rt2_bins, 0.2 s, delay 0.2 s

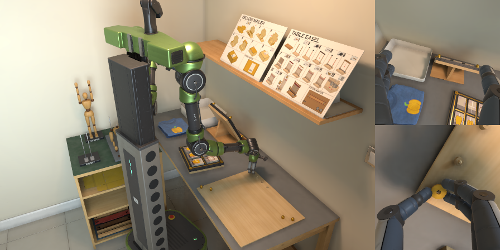R 484 -319 30, 0 0 -100, -92 -39 0, 14, tips 0 -16 145, 12 14 147, -12 15 146. L 475 323 516, 82 -18 -55, -14 -98 11, 126, tips 0 75 145, 12 -74 147, -12 -74 147. Base. Camera -790 -1274 1268, 54 67 -50, 77 -64 -3

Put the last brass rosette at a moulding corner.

0 119 153 141 129 129 164 255 128 128 128 128 128 128 128 128 128 128 128 128 128 128 128 0 128 128 128 128 128 128 128 128 128 128 128 128
